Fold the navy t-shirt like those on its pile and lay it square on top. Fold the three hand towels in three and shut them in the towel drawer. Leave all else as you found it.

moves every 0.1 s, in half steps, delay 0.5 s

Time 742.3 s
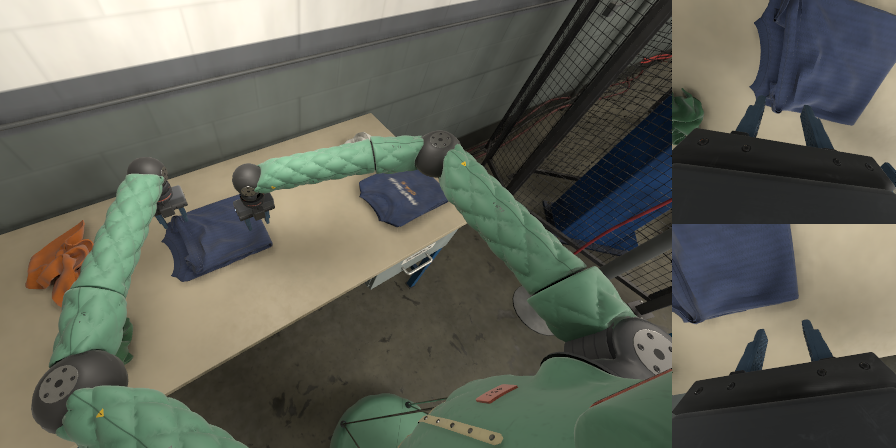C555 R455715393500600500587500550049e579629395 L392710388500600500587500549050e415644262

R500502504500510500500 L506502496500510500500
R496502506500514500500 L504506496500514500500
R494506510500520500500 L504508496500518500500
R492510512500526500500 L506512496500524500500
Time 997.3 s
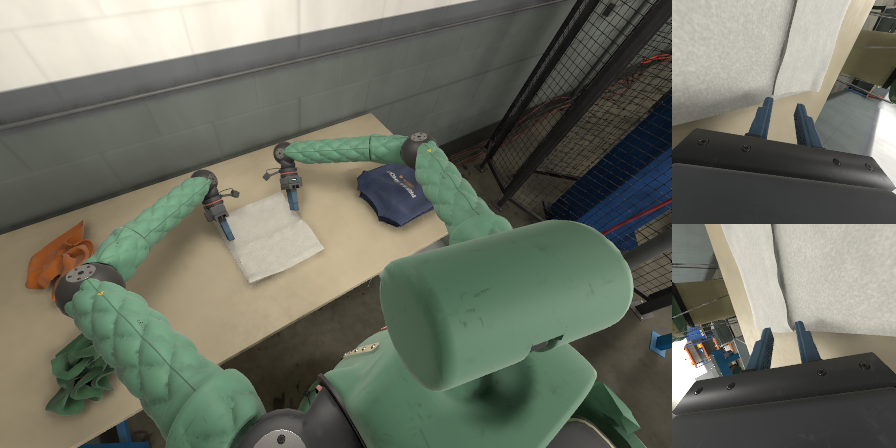C555 R481744432520567428462573557031e584662434 L427744396540569439538427443031e387662310

R473500533532496511500 L475500535527500517500
R473504533530498511503 L477506533527500517500
R473510531530498511500e472492497 L479512533527500517500e504498508
R475516531532498511500 L477516533527500517500
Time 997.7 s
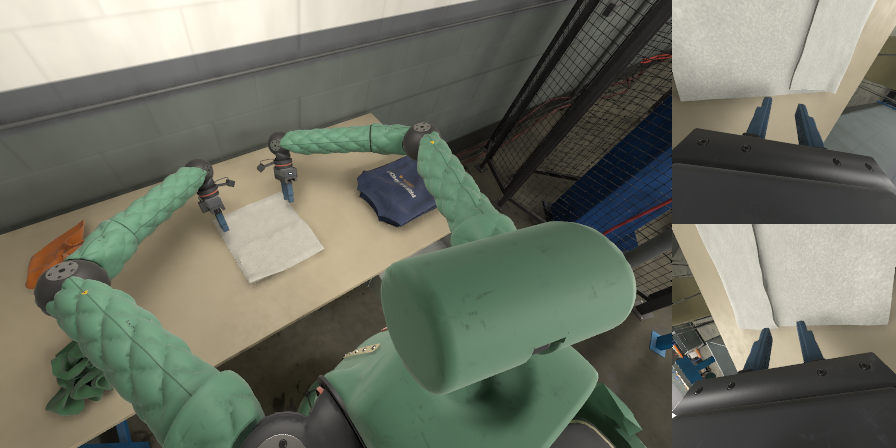C555 R475739440516582446454555570035e584654436 L421739403531584454546445430034e384655308

R477518527530498509500 L479518529525500517500
R481520523526498507500 L481520525523500515503
R483518519520498507500 L487518520518500511500
R486516514516498505500 L491516516514500510500
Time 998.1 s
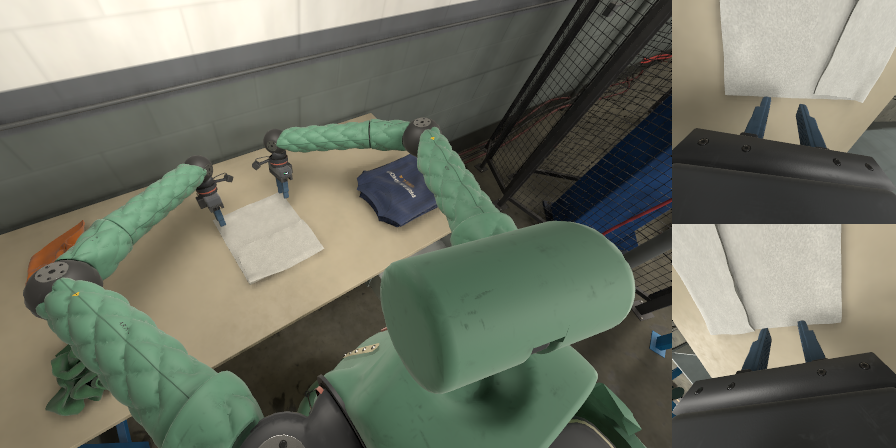C555 R469740448510595469448531579038e582650436 L416740412517595474553469421037e383652306

R492510510512498504500 L494510510510500506500
R496504504508500502500 L496506506506500504500
R500500502504500502500
hold
